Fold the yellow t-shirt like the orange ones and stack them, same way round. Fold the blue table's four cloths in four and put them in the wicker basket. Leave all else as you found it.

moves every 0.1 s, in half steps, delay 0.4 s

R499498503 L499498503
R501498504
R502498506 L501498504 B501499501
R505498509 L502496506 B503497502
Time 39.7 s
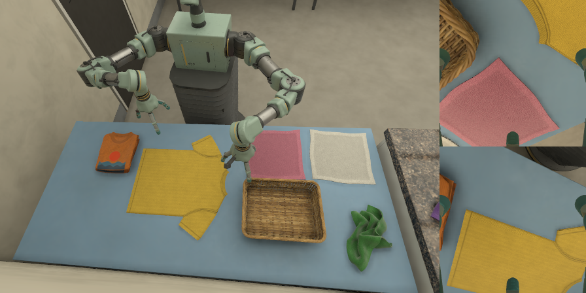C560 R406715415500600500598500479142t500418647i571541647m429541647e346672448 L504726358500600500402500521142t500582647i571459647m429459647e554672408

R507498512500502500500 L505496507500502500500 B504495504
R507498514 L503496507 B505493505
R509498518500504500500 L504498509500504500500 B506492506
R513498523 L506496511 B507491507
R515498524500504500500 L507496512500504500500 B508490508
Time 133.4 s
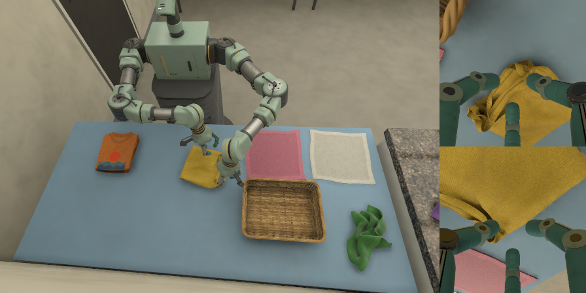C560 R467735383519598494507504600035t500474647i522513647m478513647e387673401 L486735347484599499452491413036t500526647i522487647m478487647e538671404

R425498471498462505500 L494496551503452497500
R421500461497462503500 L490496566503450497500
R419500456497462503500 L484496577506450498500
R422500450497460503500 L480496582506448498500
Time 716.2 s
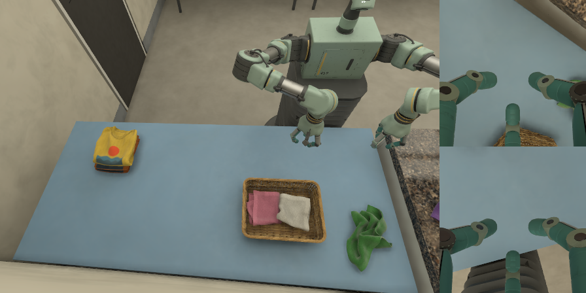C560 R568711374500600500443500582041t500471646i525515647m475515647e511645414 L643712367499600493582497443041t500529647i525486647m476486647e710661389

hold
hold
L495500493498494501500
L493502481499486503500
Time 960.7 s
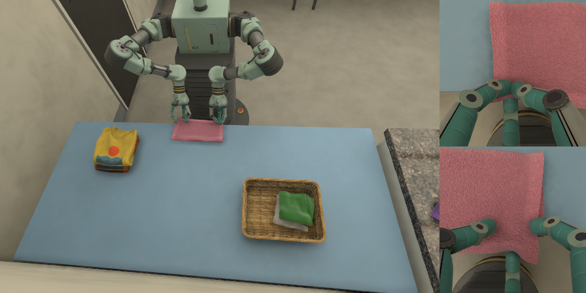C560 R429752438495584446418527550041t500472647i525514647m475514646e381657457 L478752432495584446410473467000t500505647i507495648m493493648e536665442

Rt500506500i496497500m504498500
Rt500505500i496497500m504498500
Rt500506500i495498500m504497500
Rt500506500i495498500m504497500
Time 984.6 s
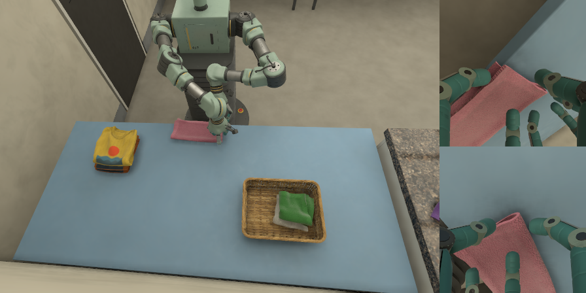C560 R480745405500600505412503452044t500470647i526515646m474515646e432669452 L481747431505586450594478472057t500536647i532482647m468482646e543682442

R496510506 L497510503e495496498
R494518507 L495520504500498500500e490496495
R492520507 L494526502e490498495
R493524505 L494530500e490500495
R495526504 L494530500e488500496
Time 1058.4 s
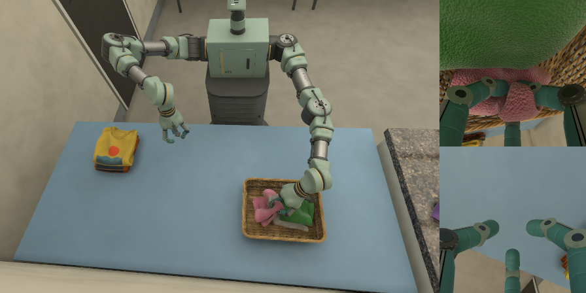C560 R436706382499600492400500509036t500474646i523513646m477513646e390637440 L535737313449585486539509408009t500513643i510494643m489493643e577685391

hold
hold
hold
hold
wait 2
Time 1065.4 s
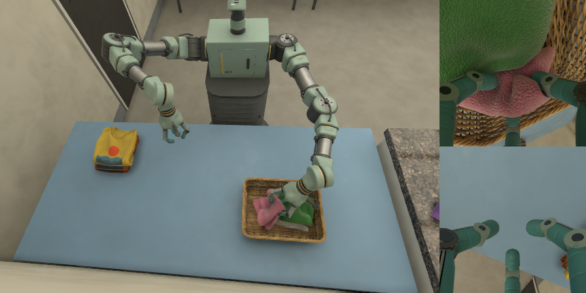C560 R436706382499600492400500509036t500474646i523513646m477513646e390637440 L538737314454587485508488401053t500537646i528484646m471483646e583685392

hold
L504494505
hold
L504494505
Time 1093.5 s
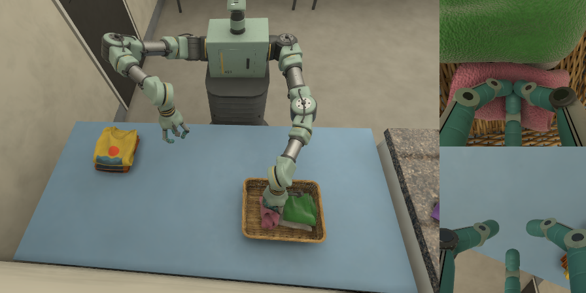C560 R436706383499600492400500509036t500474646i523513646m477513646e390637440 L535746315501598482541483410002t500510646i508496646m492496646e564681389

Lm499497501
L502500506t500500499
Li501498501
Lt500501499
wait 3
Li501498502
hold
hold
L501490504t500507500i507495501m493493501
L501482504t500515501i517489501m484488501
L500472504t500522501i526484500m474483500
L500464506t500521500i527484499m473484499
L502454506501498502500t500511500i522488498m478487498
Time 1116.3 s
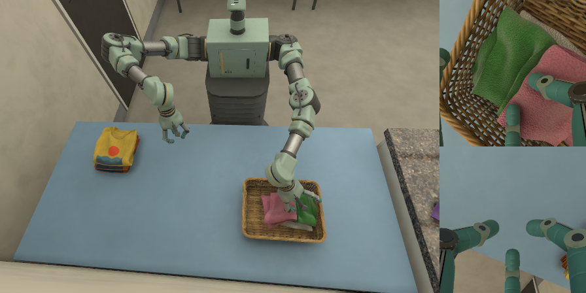C560 R436706382499600492400500509036t500474646i523513646m477513646e390637440 L557735316541590483444510418077t500528647i571459647m475486647e563670390

L459474505506514493500
L450478504505514492500
L461486504504510494500
hold
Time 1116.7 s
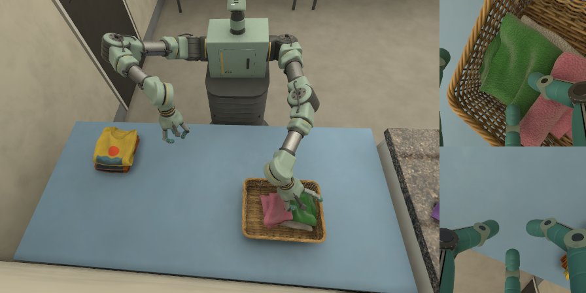C560 R436706382499600492400500509036t500474646i523513646m477513646e390637440 L556730316543589483441513420077t500528647i571459647m475486647e561668390

hold
hold
L502498506
hold
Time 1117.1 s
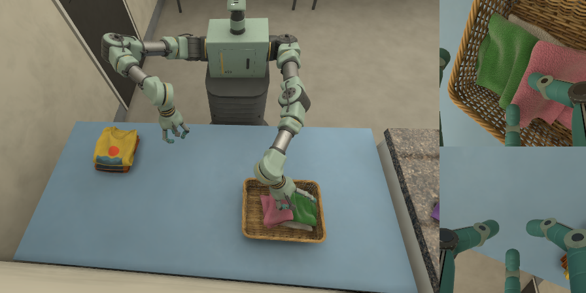C560 R436706382499600492400500509036t500474646i523513646m477513646e390637440 L549727316545587482437518425077t500528647i571459647m475486647e553668391

hold
hold
Li503498498
Li515491491
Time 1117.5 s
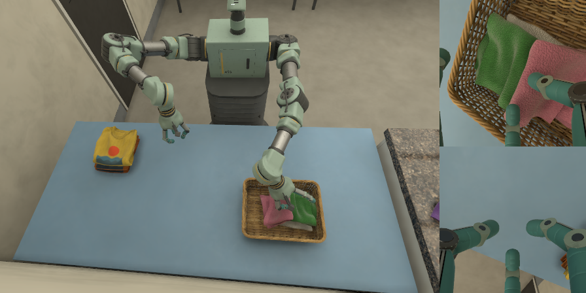C560 R436706382499600492400500509036t500474646i523513646m477513646e390637440 L549727316545587483436518425077t500528647i571459647m475486647e552668391

Li517490489
Li515491489
Li508495493
hold
hold
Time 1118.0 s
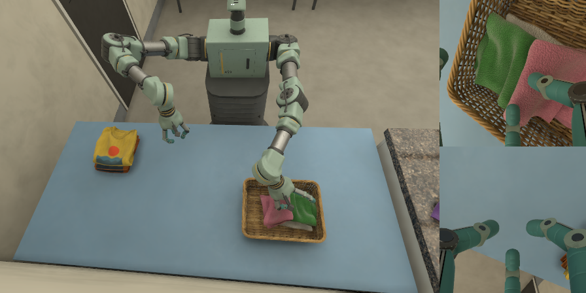C560 R436706382499600492400500509036t500474646i523513646m477513646e390637440 L549727316545587483436518425079t500528647i575457645m475486647e552668391

hold
hold
hold
hold
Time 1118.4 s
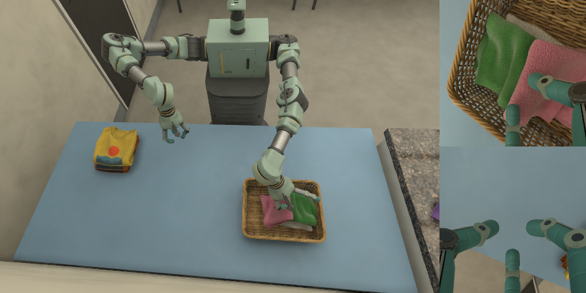C560 R436706382499600492400500509036t500474646i523513646m477513646e390637440 L549727316545587483436518425091t500528647i590448634m475486647e552668391

hold
L503496507
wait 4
L493498505500504500500
L483498506502506499500
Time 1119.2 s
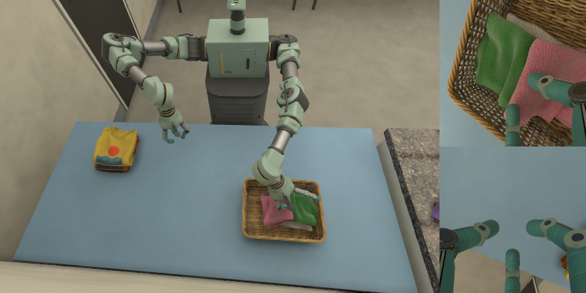C560 R436706382499600492400500509036t500474646i523513646m477513646e390637440 L549727316545587483436518425091t500528647i590448634m475486647e552668391

L471500507503510501500
L464500507504512500500
L464504507504516500500
L466508506504516499500
L472520506504516499500
L478534504502512499500
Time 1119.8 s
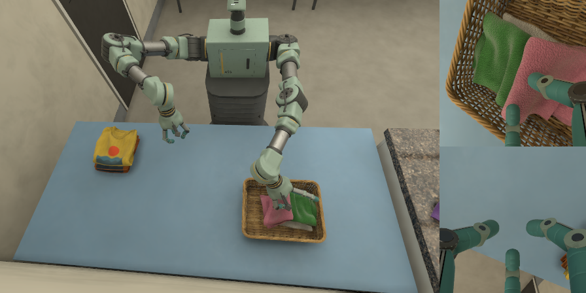C560 R436706382499600492400500509036t500474646i523513646m477513646e390637440 L546727316545588482435519427091t500528647i590448634m475486647e550668391

L484548504502512499500
L489554504499510498500
L496556506
L500552506
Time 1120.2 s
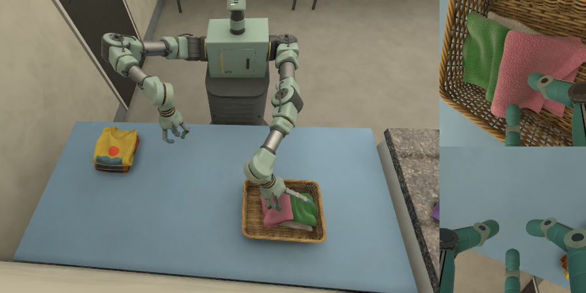C560 R436706382499600492400500509036t500474646i523513646m477513646e390637440 L540728316544588481429520433091t500528647i590448634m475486647e547669391

L504546505500502500500
L506542504
L508534504
L507530506
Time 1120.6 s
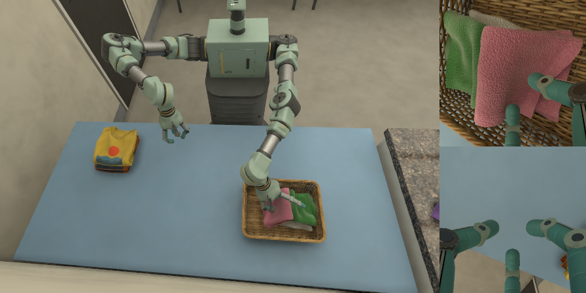C560 R436706382499600492400500509036t500474646i523513646m477513646e390637440 L538737316543588479425522437091t500528647i590448634m475486647e546674391

hold
L504508505
L504502505
hold
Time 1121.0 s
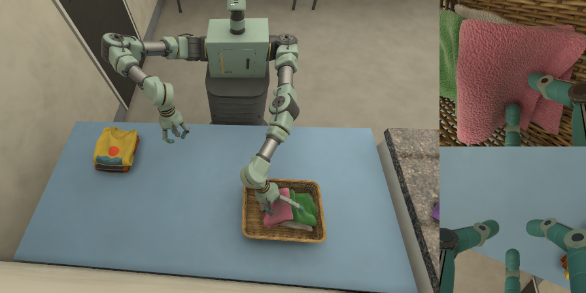C560 R436706382499600492400500509036t500474646i523513646m477513646e390637440 L538744316543587478425522438091t500528647i590448634m475486647e546678390

hold
hold
hold
hold
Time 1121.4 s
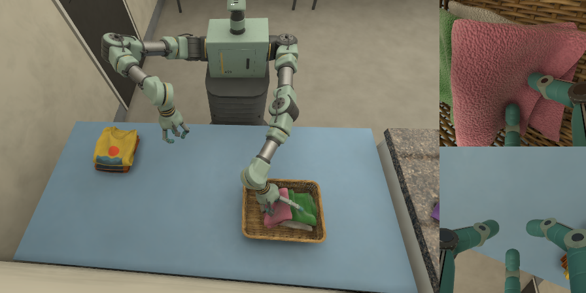C560 R436706383499600492400500509036t500474646i523513646m477513646e390637440 L538747316543587478425522438091t500528647i590448634m476486646e546680390

L504500505
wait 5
L502500506
hold
hold
hold
hold
L500500504
L497500503501502502500
L493500505
L491498504501502504500
L489500504501504504500
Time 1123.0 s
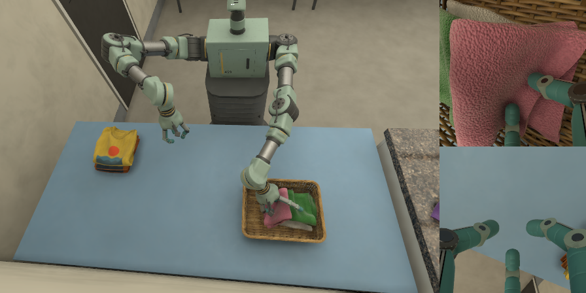C560 R436706383499600492400500509036t500474646i523513646m477513646e390637440 L538747316543587478425522438090t500528647i590448634m476486646e546680390

L487500505501504504500
L485500506501504504500
L483500506502504506500
L481500505502504506500
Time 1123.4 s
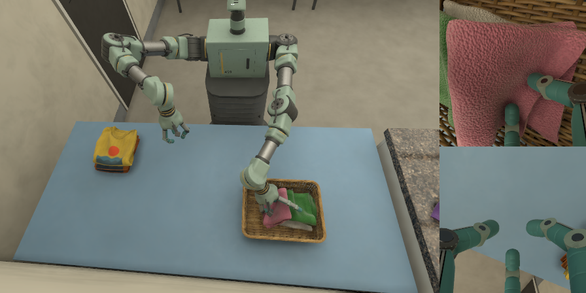C560 R436706383499600492400500509036t500474646i523513646m477513646e390637440 L537747316542588478424522439090t500528647i590448634m477486646e545681391

L482500504502506506500
L482500504
L483500506501506504500
L481500507502504506500
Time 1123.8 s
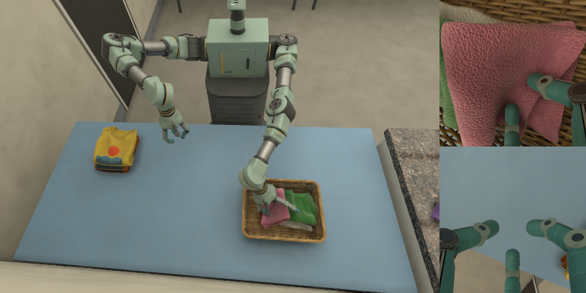C560 R436706383499600492400500509036t500474646i523513646m477513646e390637440 L534748316540589479422521440090t500527647i590448634m477486646e543681391

L481500507502506506500
L483500506502504506500
L485500506501504504500
L487500505501504504500
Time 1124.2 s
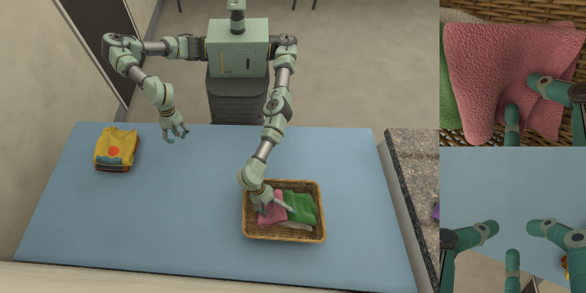C560 R436706383499600492400500509036t500474646i523513646m477513646e390637440 L531748316537590479420519443090t500527647i590448634m477485646e540683391

L488500507501504504500
L490500508
L492500507501502502500
L496500508501502502500
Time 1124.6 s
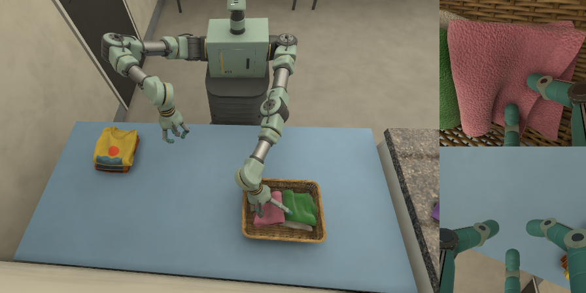C560 R436706383499600492400500509036t500474646i523513646m477513646e390637440 L528748316535591479419518445090t500527646i590448634m477485646e537684392

hold
hold
hold
hold
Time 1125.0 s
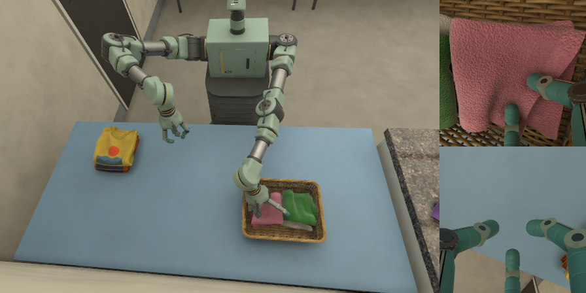C560 R436706383499600492400500509036t500474646i523513646m477513646e390637440 L525748316533592479417517447090t500527646i590448634m477485646e533686394

L505486509501500502500t500504500i473515513m496499500e516486492
L505476509500500504500i470517513
L508460510500500506500
L511450511499500509500i484509503
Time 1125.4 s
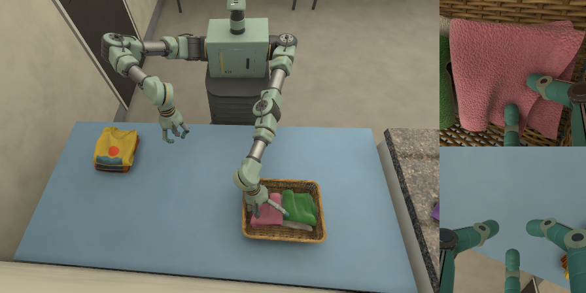C560 R436706383499600492400500509036t500474646i523513646m477513646e390637440 L525748316532592479417517447090t500527646i590448634m477485646e531687394

L515442511499502509500i488507500
L515436511502504510500i490506500
L518430513504512509500i490506500
L520426514506520511500i489507500
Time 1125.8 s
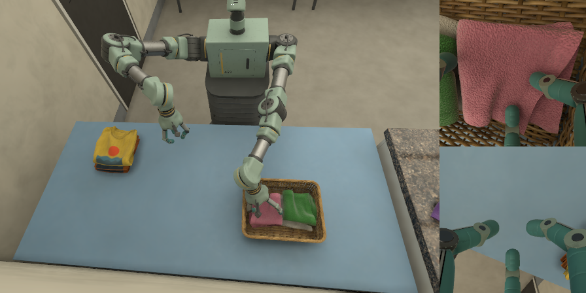C560 R436706382499600492400500509036t500474646i523513646m477513646e390637440 L525745316530593479416515448073t500530646i562464646m474484646e536683393

L528420517506528511500i489506500
L533418520506530511500i490506500
L539420524506532511500i490506500
L542424527506534511500i490506500
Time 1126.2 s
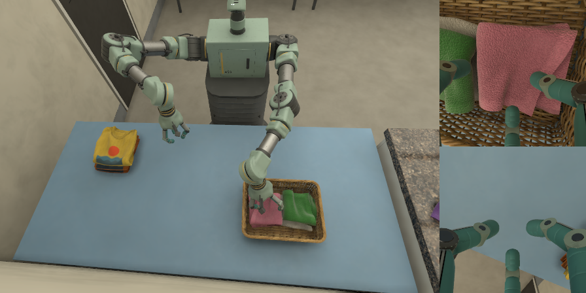C560 R436706383499600492400500509036t500474646i523513646m477513646e390637440 L526735317525595479414512450063t500531646i550471647m473484646e545673391

L544432531505536507500i490506500
L547438534503538503500t500499500i499500500m500501500
L548442537503538501500t500487496i486508496m516509495
L552444540503540501500t500501500i497502500m500500501
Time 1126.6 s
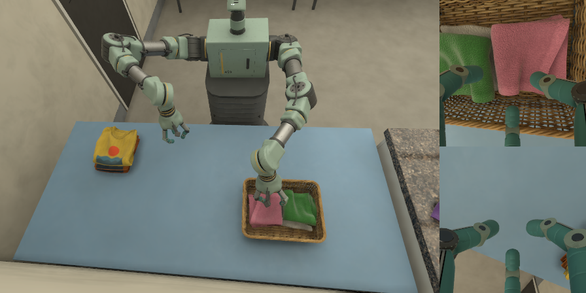C560 R436706382499600492400500509036t500474646i523513646m477513646e390637440 L531723319516596479406508466054t500531646i538478647m473484646e558662391

L555446545503538501500t500503501i497502501
L559450548504538499500i501500502
L560454552504538499500
L560458552504536499500
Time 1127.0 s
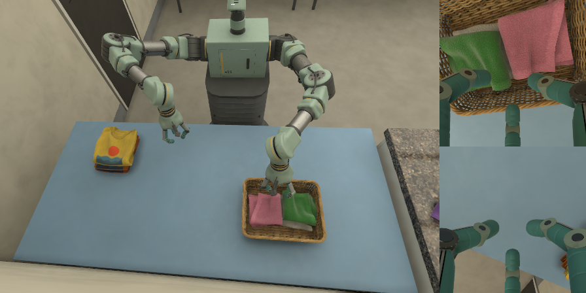C560 R436706382499600492400500509036t500474646i523513646m477513646e390637440 L538713324510597478401507486037t500524645i528484645m480488645e572654394

L561462554502536499500m499500500
L561466554502534499500
L561472554502532499500
L558476551502530499500
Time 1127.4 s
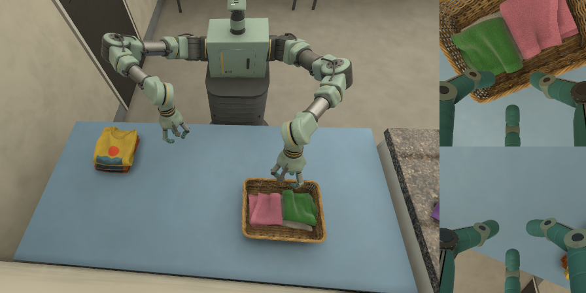C560 R436706383499600492400500509036t500474646i523513646m477513646e390637440 L547706331505597478401507507045t500531647i527485647m474485647e586648400

L552482549502526499500
L549484546502524499500
L543488541502520499500
L537490537502518499500
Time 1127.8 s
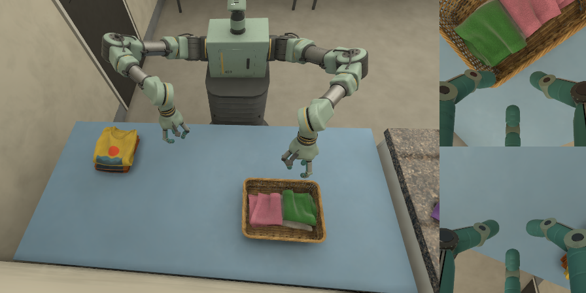C560 R436706383499600492400500509036t500474646i523513646m477513646e390637440 L556701339501598478404507526046t500531647i527485647m473485647e599644407

L525494527
hold
L505498507
hold
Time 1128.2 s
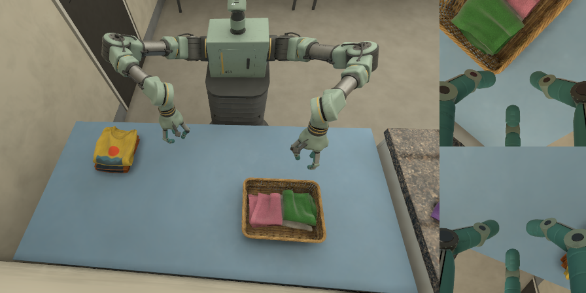C560 R436706382499600492400500509036t500474646i523513646m477513646e390637440 L564699346499598479408507538046t500531647i527485647m473485647e608643413

hold
hold
hold
L498496501
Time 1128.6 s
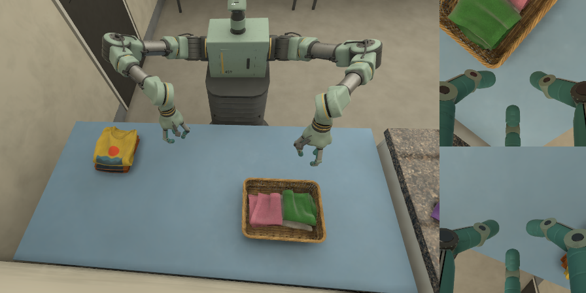C560 R436706382499600492400500509036t500474646i523513646m477513646e390637440 L567698348498598479409507542046t500531647i527485647m473485647e612643416

L497496499
hold
L498498501
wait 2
L492502495501498502500
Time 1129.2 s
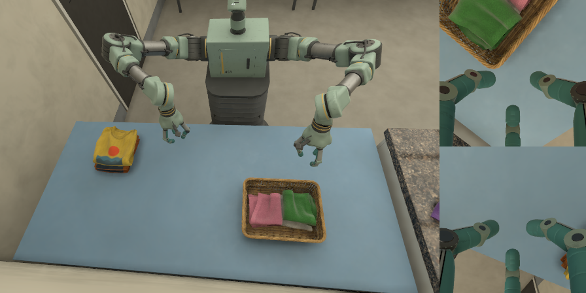C560 R436706382499600492400500509036t500474646i523513646m477513646e390637440 L566698348498598480409507542046t500531647i527485647m473485647e612643415

L483506483501496502500
L472510472503492501500
L467514463503490501500
L461520459504490500500
L460526457505488502500
L457530454505486502500
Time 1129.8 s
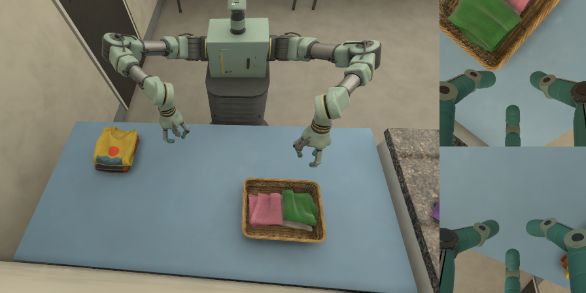C560 R436706383499600492400500509036t500474646i523513646m477513646e390637440 L565699347498598480409506541046t500531647i527485647m473485647e611644414

L457534454505486502500
L455538453505484502500
L455544453505484502500
L456548457505484502500
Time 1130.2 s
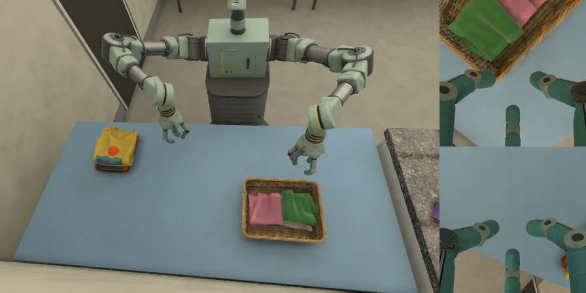C560 R436706382499600492400500509036t500474646i523513646m477513646e390637440 L560702341498598482407505536046t500531647i527485647m473485647e603645408

L459552458505484502500
L461554463505484502500
L461556465505484502500
L463562469504486500500
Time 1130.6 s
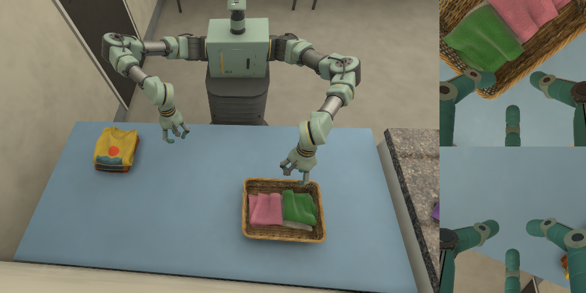C560 R436706382499600492400500509036t500474646i523513646m477513646e390637440 L552708333499599486404503528046t500531647i527485647m473485647e592649401

L466566472504488500500
L469570475506488500500
L473570480506490500500
L480568486504490500500
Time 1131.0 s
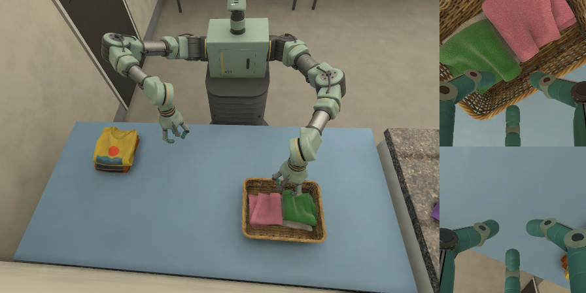C560 R436706382499600492400500509036t500474646i523513646m477513646e390637440 L546717326499599489402501520046t500531647i527485647m473485647e581656395

L487564494503492501500
L494558500
L497552503
L500546504500500500500
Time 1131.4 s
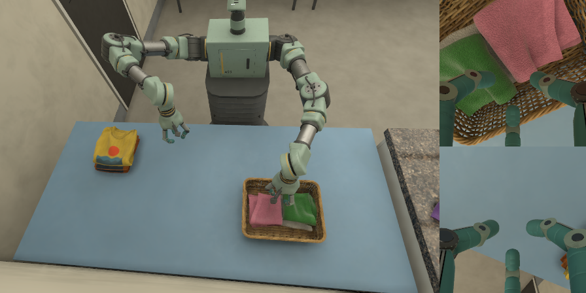C560 R436706382499600492400500509036t500474646i523513646m477513646e390637440 L540728321499600493401500513046t500531647i527485647m473485647e569665391

L500538504
L501524504
L502512506
L502502506
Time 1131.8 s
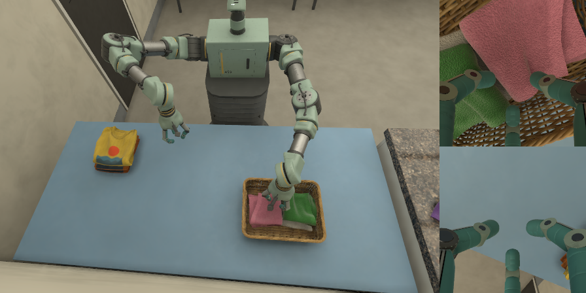C560 R436706382499600492400500509036t500474646i523513646m477513646e390637440 L538738320499600494400500509046t500531647i527485647m473485647e565672390

hold
hold
hold
hold
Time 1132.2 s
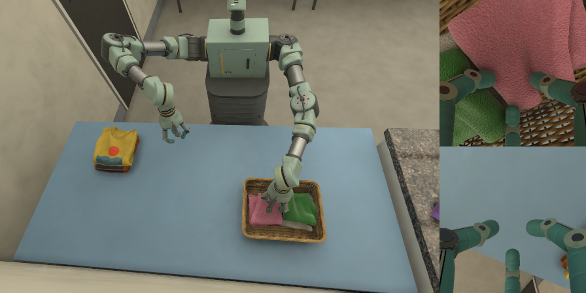C560 R436706382499600492400500509036t500474646i523513646m477513646e390637440 L538743320499600494400500510046t500531647i527485647m473485647e564676389

L503498507
L505498507
hold
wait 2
L498498507
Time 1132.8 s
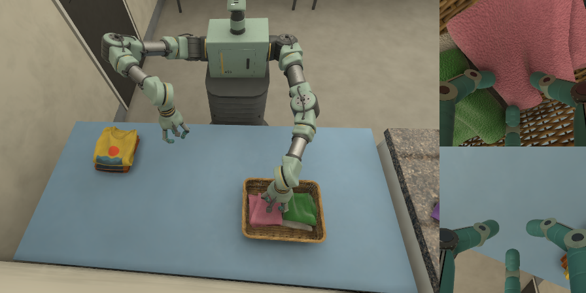C560 R436706382499600492400500509036t500474646i523513646m477513646e390637440 L538744320499600494400500510046t500531647i527485647m473485647e565676389

L494498507
L489498506
L488498507
L488500507502498499500
L489500506
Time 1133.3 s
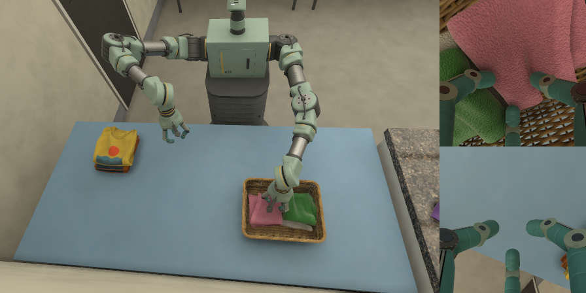C560 R436706382499600492400500509036t500474646i523513646m477513646e390637440 L538744320499600494400500510046t500531647i527485647m473485647e565676390

L491504505
L494506507
L496510508
L498512507
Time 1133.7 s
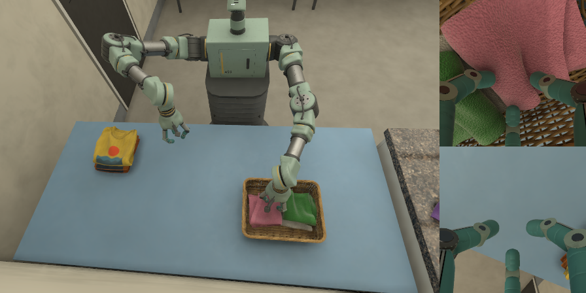C560 R436706382499600492400500509036t500474646i523513646m477513646e390637440 L536744321499600494400500510046t500531647i527485647m473485647e564676389

L500512506
L500510504
L501506504
hold
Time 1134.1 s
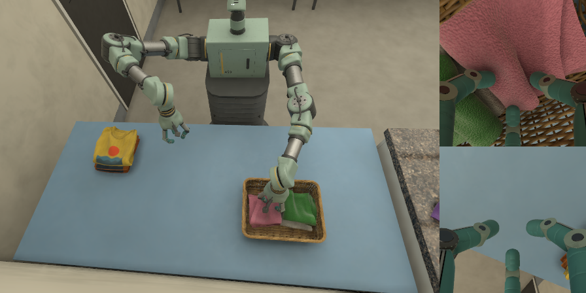C560 R436706382499600492400500509036t500474646i523513646m477513646e390637440 L535745321500600495400500509045t500531647i527485647m473485647e562677389

Li500499500
Lm500499500
hold
hold
